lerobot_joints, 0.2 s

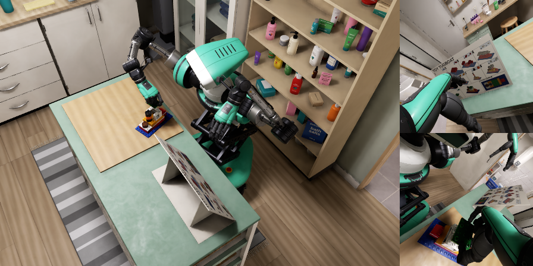R joints -8 126 57 105 153 -77 -49, 431 -140 154, 0 -1 -100, -4 100 -1, 36, tips 16 12 112, 15 81 111, 6 45 63, -10 43 56, -22 41 51. L joints 154 65 -71 105 99 -113 43, 420 275 275, 1 1 -100, -100 0 -1, 96, tips 15 12 123, 21 -106 124, 4 -106 125, -13 -107 122, -28 -104 102. Torso joints 77. Base. Camera 1204 820 1412, -48 -41 -78, -66 75 1
{"right_j1.pos": -7.8, "right_j2.pos": 125.6, "right_j3.pos": 56.7, "right_j4.pos": 104.6, "right_j5.pos": 153.5, "right_j6.pos": -76.8, "right_j7.pos": -49.4, "right_grip.pos": 37, "right_thumb_x.pos": 15.6, "right_thumb_y.pos": 12.2, "right_thumb_z.pos": 111.6, "right_index_x.pos": 15.5, "right_index_y.pos": 81.2, "right_index_z.pos": 111.3, "right_middle_x.pos": 6.0, "right_middle_y.pos": 44.8, "right_middle_z.pos": 63.1, "right_ring_x.pos": -9.9, "right_ring_y.pos": 43.3, "right_ring_z.pos": 56.2, "right_little_x.pos": -22.0, "right_little_y.pos": 41.3, "right_little_z.pos": 51.4, "left_j1.pos": 153.7, "left_j2.pos": 64.5, "left_j3.pos": -70.8, "left_j4.pos": 105.3, "left_j5.pos": 98.8, "left_j6.pos": -112.7, "left_j7.pos": 42.7, "left_grip.pos": 100, "left_thumb_x.pos": 15.1, "left_thumb_y.pos": 12.1, "left_thumb_z.pos": 123.0, "left_index_x.pos": 21.1, "left_index_y.pos": -105.7, "left_index_z.pos": 124.2, "left_middle_x.pos": 4.0, "left_middle_y.pos": -106.2, "left_middle_z.pos": 125.3, "left_ring_x.pos": -12.5, "left_ring_y.pos": -106.9, "left_ring_z.pos": 121.5, "left_little_x.pos": -28.1, "left_little_y.pos": -104.4, "left_little_z.pos": 102.2, "t1.pos": 76.6, "forward.pos": 0.0, "left.pos": 0.0, "turn_left.pos": 0.0}

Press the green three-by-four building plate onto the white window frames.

{"right_j1.pos": -8.5, "right_j2.pos": 124.8, "right_j3.pos": 56.1, "right_j4.pos": 106.8, "right_j5.pos": 152.7, "right_j6.pos": -74.9, "right_j7.pos": -49.5, "right_grip.pos": 22, "right_thumb_x.pos": 16.3, "right_thumb_y.pos": 27.6, "right_thumb_z.pos": 108.5, "right_index_x.pos": 17.3, "right_index_y.pos": 66.7, "right_index_z.pos": 107.3, "right_middle_x.pos": 6.0, "right_middle_y.pos": 44.9, "right_middle_z.pos": 63.6, "right_ring_x.pos": -10.1, "right_ring_y.pos": 43.1, "right_ring_z.pos": 56.7, "right_little_x.pos": -21.7, "right_little_y.pos": 41.3, "right_little_z.pos": 51.4, "left_j1.pos": 153.7, "left_j2.pos": 64.6, "left_j3.pos": -70.8, "left_j4.pos": 105.3, "left_j5.pos": 98.8, "left_j6.pos": -112.7, "left_j7.pos": 42.7, "left_grip.pos": 100, "left_thumb_x.pos": 15.1, "left_thumb_y.pos": 12.0, "left_thumb_z.pos": 123.1, "left_index_x.pos": 21.1, "left_index_y.pos": -105.7, "left_index_z.pos": 124.2, "left_middle_x.pos": 4.0, "left_middle_y.pos": -106.2, "left_middle_z.pos": 125.3, "left_ring_x.pos": -12.5, "left_ring_y.pos": -106.9, "left_ring_z.pos": 121.5, "left_little_x.pos": -28.1, "left_little_y.pos": -104.4, "left_little_z.pos": 102.2, "t1.pos": 76.6, "forward.pos": -0.1, "left.pos": 0.0, "turn_left.pos": 0.0}
